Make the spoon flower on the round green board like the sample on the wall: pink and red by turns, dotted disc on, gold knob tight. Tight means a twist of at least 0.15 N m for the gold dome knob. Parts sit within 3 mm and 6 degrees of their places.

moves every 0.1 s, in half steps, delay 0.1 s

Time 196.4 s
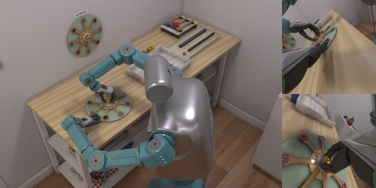C543 R442821576500600500600500496029t514524625i524568626m507567626e478755604 L418835528502600508457508410029t556396574i527357596m504347602e447794449

R499502502500612500500t501509499i499499499m500497498
R498502500500612502500m500495498e557504556 Lm501514513
R498500500500612502500t501507499i500497500
R498500500498612500500e581496558 Lm501513513
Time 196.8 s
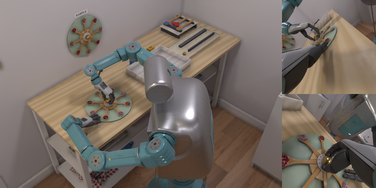C543 R442821576500600501565501424028t515525625i524568625m507568626e489756616 L418835528502600508457508410029t556396574i527357596m504347602e447794449

R499502502498612500500 Lm501514513
R499502502500612502500i499497499
R499502502500612502500e591490541 Lm501513512
R499502502499602502500 Lm501513512
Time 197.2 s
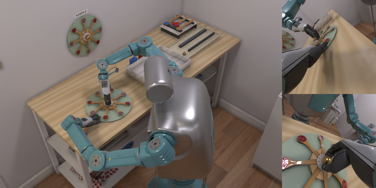C543 R442821576501600501487501401028t515526625i524568626m507568626e508755626 L418835528502600508457508410029t556396574i527357596m504347602e447794449

R499502502500590502500 Lm501514512
R499502502500582502500
R498502500500576502500t499505499
R500502500500572502500 Lm501514513
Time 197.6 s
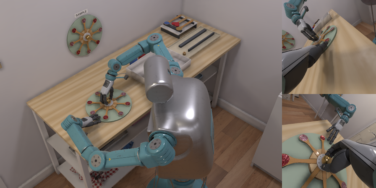C543 R442821576501600501429501429028t516526625i524569625m507568626e518754629 L418835528502600508457508410029t556396574i527357596m504347602e447794449

R500502500500570502500e516516504 Lm501515514
R498502500500576500500
R499502502500582500500
R499500502500588502500
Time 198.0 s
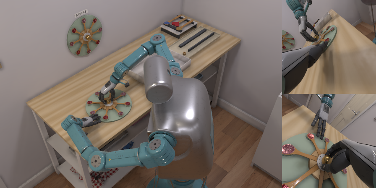C543 R442821576501600501403501476028t515525625i524568625m507568626e518756629 L418835528502600508457508410029t556396574i527357596m504347602e447794448

R498500500500598502500
R496502501500606502500 Lm501515515
R496502501500612502500
R499500502500614502500 Lm501515514
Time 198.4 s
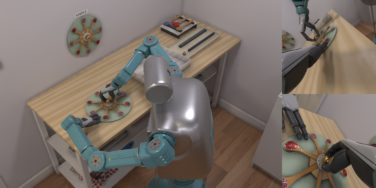C543 R442821576500600500407500537028t515525625i524568625m507567626e507756625 L418835528502600508457508410029t556396574i527357596m504347602e447794449

R499500502500614500500e404504439
R500502500500614500500e414486435 Lm501514514
R500502500502612500500m499497500e423460431 Lm501514513
R500500500502604500500e438448433
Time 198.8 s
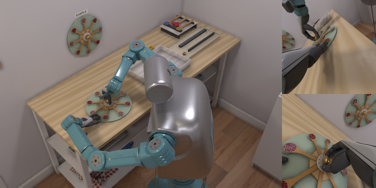C543 R442821576500600500476500597028t514524625i524567625m507567625e483754610 L418835528502600508457508410029t556396574i527357596m504347602e447794449

R498500500500586500500e461458452
R499500502500560500500e478472468 Lm501514513
R500500500500530500500
R498500500
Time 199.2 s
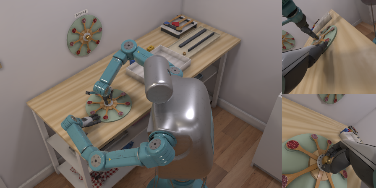C543 R442821576500600500530500595028t514524625i524567625m506567626e477747602 L418835528502600508457508410029t556396574i527357596m505347602e447794449

hold
hold
R500500500500498500500t500504499i500499500m500498499
R500500500500492500500t500501500i500499500m500499500
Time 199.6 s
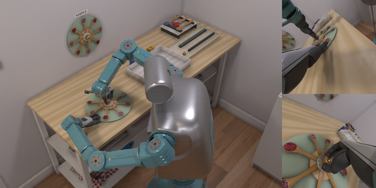C543 R442821576500600500531500595028t514524625i524568625m506567626e477747602 L418835528502600508457508410029t556396574i527357596m505347602e447794449

R498500500500478500500t500499500i500501500m500501500
R498500500500460500500t500498500i500502500m500502500
R499502502500430500500t500498500i500503500m500503500e524482523
R499502502500402500500t500497500i500503500m500503500 Lm500514512
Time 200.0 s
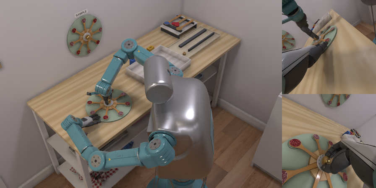C543 R442821577500600500501500600032t514522625i524570625m506569626e480746605 L418835528502600508457508410029t556396574i527357596m505347602e447794449

R500500500500388498500t500494500i500506500m500507500
R500502500500386498500i500504500m500506499
R500502500500386500500t501498500m500504499e592520572 Lm501514513
R500500500500386500500i500501500m500501499e609536574 Lm501513513
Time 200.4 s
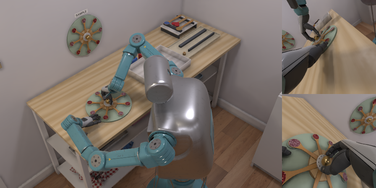C543 R442821576500600500426500568043t514517625i524574625m506576626e495746618 L418835528502600508457508410029t556396574i527357596m504347602e447794449

R500500502500388500500
R499502502500390500500 Lm501514514
R499502502500402500500 Lm501514513
R499500502498416499500
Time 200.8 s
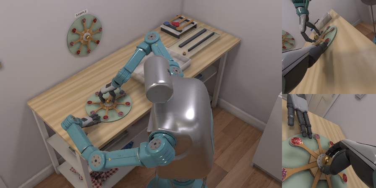C543 R442821576500600501400500495042t515518625i524575625m506576625e515751628 L418835527502600508457508410029t556396574i527357596m504347602e447794449

R498500500498424499500
R498502500500428500500t500501500
R497502503500430500500e502504501
R497500503500432500500
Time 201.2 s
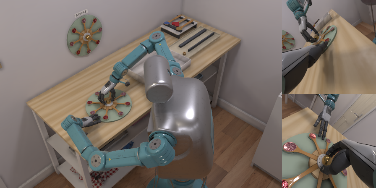C543 R442821576500600501417501444042t515518625i524575625m506576625e519752629 L418835528502600508457508410029t556396574i527357596m504347602e447794449

R498500500500428500500
R500502498500422500500
R500502498500418498500
R500500500500408498500
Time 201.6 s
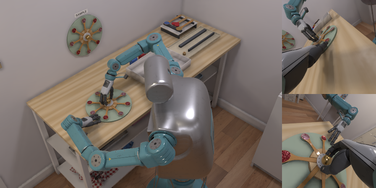C543 R442821577500600501452501413042t515519625i524575625m506576625e514753628 L418835528502600508457508410029t556396574i527357596m504347602e447793449

R500500500500394500500e420506469
R498500499498386500500
R498500499500384498500
R500500498502384500500e409504440 Lm500513513
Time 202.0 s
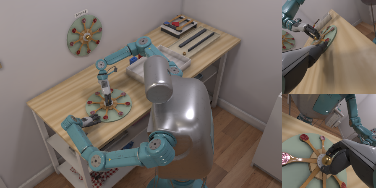C543 R442821576500600500537500407042t515519625i524575625m506576625e494756619 L418835528502600508457508410029t556396574i527357596m505347602e447794449

R500502500502384500500e420494437
R499502502502386500500
R499502502502386500500e445494444
R499502502502384500500
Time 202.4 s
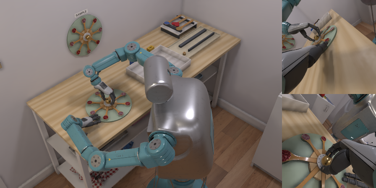C543 R442821576500600499594500466042t515519625i524575625m506576625e480755607 L418835527502600508457508410030t556396574i527357596m504346602e447794449

R498500500502384500500e467482459
R498502500502400500500
R499500502502422501500 Lm501514513
R499500502500452500500
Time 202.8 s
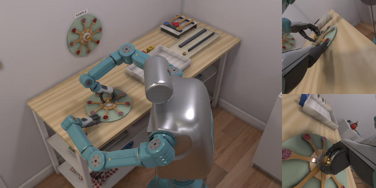C543 R442821576500600500593500538042t515519625i524575625m506576625e475753601 L418835527502600508457508410030t556396574i527357596m504346602e447794449

R498500500500480500500
hold
hold
R500500498500506500500t500502500i500499500m500499500
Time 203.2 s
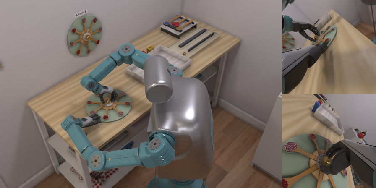C543 R442821576500600500589500546042t515519625i524575625m506576625e475752601 L418835528502600508457508410029t556396574i527357596m504347602e447794449

R500500498500512500500t500506500i500495500m500495500
R498502499500528500500
R498502500500548500500t500506500i500495500m500495500e503504505
R500502500500576500500t500505500i500495500m500495500
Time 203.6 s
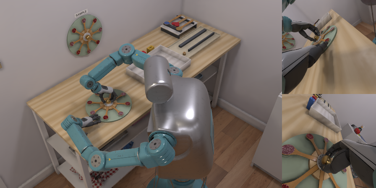C543 R442821576500600500595500532032t515524625i524571625m506571625e475753601 L418835528502600508457508410029t556396574i527357596m504347602e447794449

R500500502500598500500t500502500i500495500m500495500
R499502502498610500500t501500500i499500500m500495500e533512539
R499502502500612500500t501505499i499499500m500499500
R499502502500612500500t502509498i499497499m500499499e557500554
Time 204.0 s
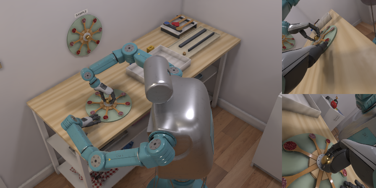C543 R442821576500600500588500452029t514524625i524569626m506568626e481756608 L418835527502600508457508410029t556396574i527357596m504347602e447794449

R500502502500612500500
R500502500500612500500i500496499m500497499
R500502500499612502500e584496557
R500502500499614502500
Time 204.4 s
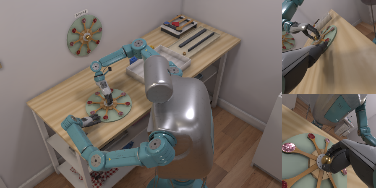C543 R442821576500600501523501403028t514526625i524568625m506568625e497755620 L418835528502600508457508410029t556396574i527357596m504347602e447794449

R502502500500612500500
R500502500500602500500e576490531
R500502500500592502500
R500502500500584502500
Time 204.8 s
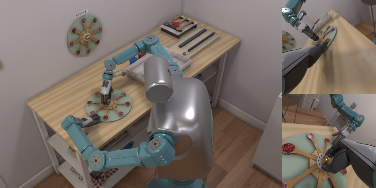C543 R442821576500600501450501414028t515525625i524568625m506568625e513753627 L418835527502600508457508410029t556396574i527357596m504347602e447794449

R500502500498576500500 Lm501513512
R500502498498572500500e529508507
R500502498498572500500
R500502498500576500500e505520503
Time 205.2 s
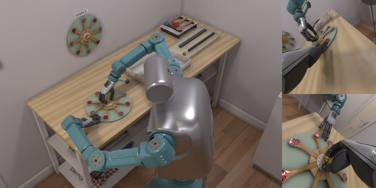C543 R442821576500600500412500452028t514525625i524568625m506568625e520754629 L418835528502600508457508410029t556396574i527357596m505347602e447793449

R500502498500580500500
R498502499500586500500
R498500499500596500500e438496483
R498500499500606500500 Lm500513513
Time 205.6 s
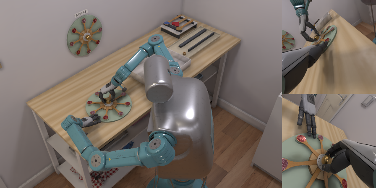C543 R442821576501600500401501513028t514525625i524568625m506568625e513756628 L418835528502600508457508410029t556396574i527357596m504347602e447794449

R496502499500612502500e394494456
R496502499502614501500
R496500499502614500500e396502438
R496500499501614498500e407504433
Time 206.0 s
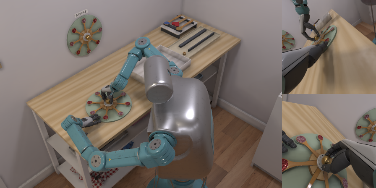C543 R442821576499600499442500582028t513525625i524568625m506568625e492756618 L418835527502600508457508410030t556396574i527357596m504346602e447794449

R498500499501614498500e419484432
R498502499501606498500e434460434
R498500500502588500500e453452444
R498500500502562500500e471462460
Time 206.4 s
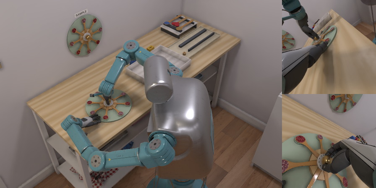C543 R442821576500600500506501600028t513525624i524568625m506568626e481752608 L418835527502600508457508410029t556396574i527357596m504346602e447794449

R498500500501532498500 Lm501513513
R498500500500510498500
R498500500 Lm501513512
Rt504508499 Lm501512512
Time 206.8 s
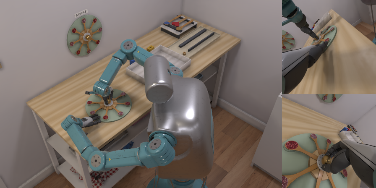C543 R442821576499600500527500596028t513525624i524568625m506568626e477747603 L418835527502600508457508410030t556396574i527357596m504346602e447794449

Rt503505499i500498499m500498499
R498500500500496498500t500501500i500499500m500499500 Lm501513512
R498500500500488498500t500499500i500501500m500501500
R498500500501474498500t500498500i500502500m500502500
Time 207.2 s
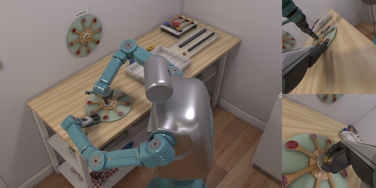C543 R442821576499600500523500597029t513524625i524569625m506569626e478747603 L418835527502600508457508410029t556396574i527357596m504347602e447794449

R498500500502452500500t500498500i500502500m500503500e514488513
R498500500500420500500t500497500i500503500m500503500 Lm501513512
R500500500500396498500t501495500i500505500m500505500e549482546
R500502500500388498500
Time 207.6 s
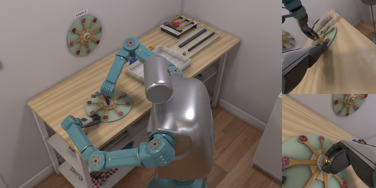C543 R442821576500600500469500595036t513521625i524572625m506572626e484744609 L418835528502600508457508410029t556396574i527357596m504347602e447794449

R500502500500388500500
R500502500500388500500t501499500e602536578
R500500502500388500500
R499502504500390500500
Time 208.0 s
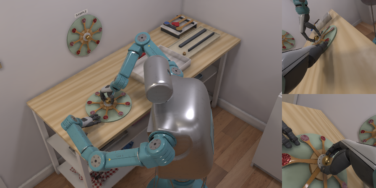C543 R442821576500600500409500541042t514518625i524575625m506575626e504749623 L418835528502600508457508410029t556396574i527357596m504347602e447794449

R499500502500394500500 Lm501513513
R499500502500408498500
R499502502498422499500e535496510
R497502503498428500500
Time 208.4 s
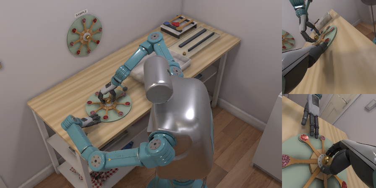C543 R443821576501600500404501473042t515518625i524575625m506575626e518751628 L418835527502600508457508410030t556396574i527357596m505346602e447794448

R497500503500430500500
R497500503500432500500e496514499
R498500500500432500500e487528499
R500502500500424500500e479532497
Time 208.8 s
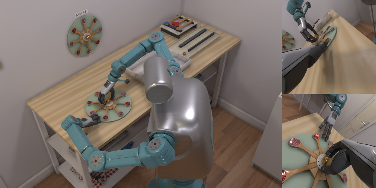C543 R442821576500600500428500430042t515518625i524575625m506575626e517753629 L418835527502600508457508410030t556396574i527357596m505346602e447794449

R500502498500414500500
R500502498500406498500
R500500500500398500500
R498500499498390500500
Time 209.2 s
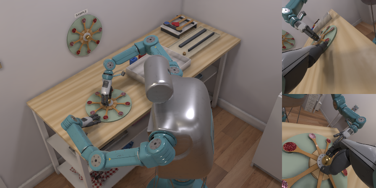C543 R442821576500600501488501401042t515518625i524575625m506575626e506757625 L418835527502600508457508410030t556396574i527357596m505346602e447793449

R498500499500386500500
R500502500502384500500 Lm500514513
R500502500502384500500e417498440
R498502500502386500500e425484438
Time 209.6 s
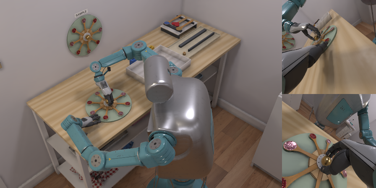C543 R442821576500600499566500425042t515518625i524575625m506575626e488759614 L418835528502600508457508410029t556396574i527357596m504347602e447794449

R499500502502386500500
R499500502502386500500e450490449
R499500502502386501500
R499500502502392501500e473482468
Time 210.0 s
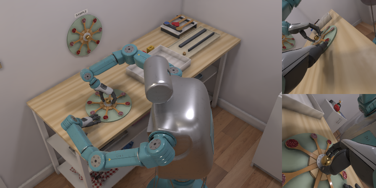C543 R442821576500600499599500488042t515518625i524575625m506575626e478757606 L418835528502600508457508410029t556396574i527357596m504347602e447794449

R498500500502412500500
R498500500502436500500e489470482
R498502500500466500500 Lm501513512
hold
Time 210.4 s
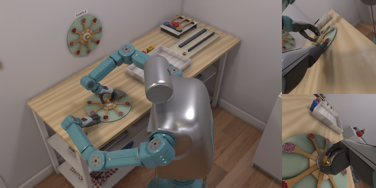C543 R442821576500600500589500545042t515518625i524575625m506575626e475753601 L418835528502600508457508410029t556396574i527357596m504347602e447794449

R499502502500500500500
hold
R500500500500502500500t501505500i500496500m500495500
R500500500500506500500t501506500i500495500m500494500
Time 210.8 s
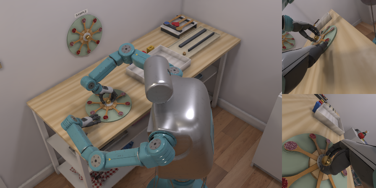C543 R442821576500600500589500546040t515519625i524574625m506574626e475752600 L418835527502600508457508410029t556396574i527357596m504347602e447794449

R498502500500514500500t500506500i500495500
R499502502500530500500t500505500i500495500m500494500
R499502502500552500500t500505500i500495500m500494500e503504505
R500502500500582500500t501500500i500495500m500497500
